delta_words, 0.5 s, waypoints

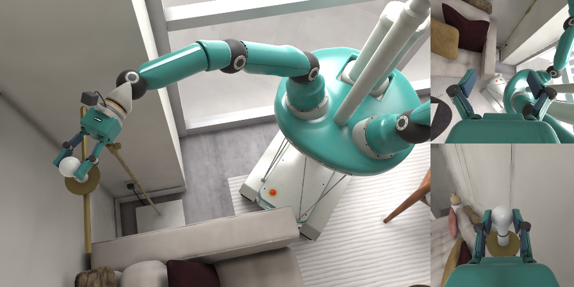R -305 671 245, -45 -4 -89, -89 0 45, 41. L 517 729 173, -80 60 11, -15 -38 91, 96. Camera 2063, -1 91 40, 100 1 0

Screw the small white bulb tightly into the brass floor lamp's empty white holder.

R right 1 up 1 cw 11 close 10 L right 0
